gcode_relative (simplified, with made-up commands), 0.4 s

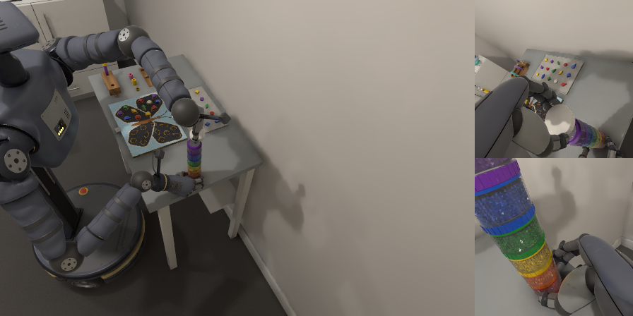R 542 -32 22, 30 70 -65, 92 -39 0, 40, tips 15 17 124, 24 73 125, 6 70 126, -10 43 56, -22 42 51. L 552 -12 256, 1 1 -100, -5 -100 -1, 41, tips 15 -17 124, 24 -74 125, 6 -73 125, -10 -42 56, -22 -41 52. Base. Camera 598 -685 1021, 9 60 -79, 99 0 11

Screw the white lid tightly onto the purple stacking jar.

T1 G91 G1 X0.0 Y0.0 Z0.0 A0.0 B0.0 C0.0 S25.3
T1 M100 (thumb) 0.9 0.1 -0.1
T2 G91 G1 X-5.9 Y-3.6 Z-0.2 A0.0 B0.0 C0.0 S26.5
